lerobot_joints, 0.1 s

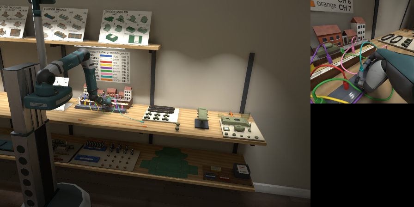R joints -66 64 110 -48 53, 258 546 41, -27 59 -76, 89 45 4, 2, tips 20 35 107, 18 58 107, 6 45 63. Torso joints 788. Base. Camera 964 -1371 822, -13 93 -35, 99 15 4
{"j1.pos": -66.5, "j2.pos": 64.2, "j3.pos": 109.8, "j4.pos": -47.9, "j5.pos": 52.8, "grip.pos": 2, "thumb_x.pos": 19.6, "thumb_y.pos": 34.8, "thumb_z.pos": 106.6, "index_x.pos": 18.4, "index_y.pos": 57.5, "index_z.pos": 107.3, "middle_x.pos": 6.4, "middle_y.pos": 45.3, "middle_z.pos": 62.8, "t1.pos": 787.5, "forward.pos": 0.0, "left.pos": 0.0, "turn_left.pos": 0.0}

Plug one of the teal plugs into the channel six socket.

{"j1.pos": -66.5, "j2.pos": 65.3, "j3.pos": 109.1, "j4.pos": -48.0, "j5.pos": 52.7, "grip.pos": 0, "thumb_x.pos": 19.9, "thumb_y.pos": 53.3, "thumb_z.pos": 95.2, "index_x.pos": 21.8, "index_y.pos": 41.1, "index_z.pos": 97.1, "middle_x.pos": 6.4, "middle_y.pos": 45.3, "middle_z.pos": 62.9, "t1.pos": 787.1, "forward.pos": 0.2, "left.pos": 0.0, "turn_left.pos": 0.0}
